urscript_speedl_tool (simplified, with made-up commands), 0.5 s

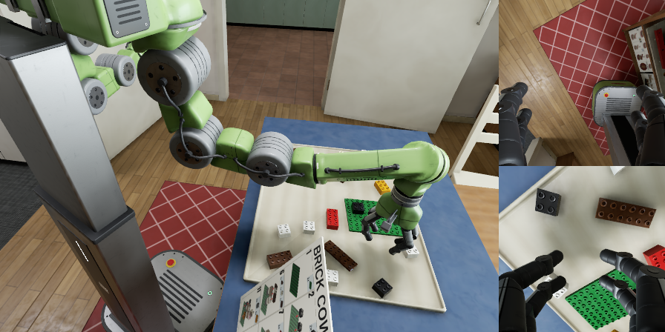R 348 634 466, 0 100 1, -76 -1 65, 44, tips 18 -30 147, 18 30 147, -18 30 146, -18 -29 146. L -349 583 1234, 0 100 0, 81 0 -59, 126, tips 18 74 147, 18 -74 147, -18 -74 147, -18 74 147. Base. Camera 1580, 1 65 76, 100 -1 0

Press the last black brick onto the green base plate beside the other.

right: speedl(in_tool([0.103, -0.101, 0.051, 0.01, 0.00, 0.47]), a=5)
right: rq_move(166)
right: set_thumb([0.000, 0.000, 0.000])
right: set_index([0.000, 0.000, 0.000])
right: set_middle([0.000, 0.000, 0.000])
right: set_ring([0.000, 0.000, 0.000])
left: speedl(in_tool([0.000, 0.001, 0.000, 0.00, 0.00, 0.00]), a=5)
left: rq_move(0)
left: set_thumb([0.000, 0.000, 0.000])
left: set_index([0.000, 0.000, 0.000])
left: set_middle([0.000, 0.000, 0.000])
left: set_ring([0.000, 0.000, 0.000])
set_base([0.000, 0.000, 0.000])
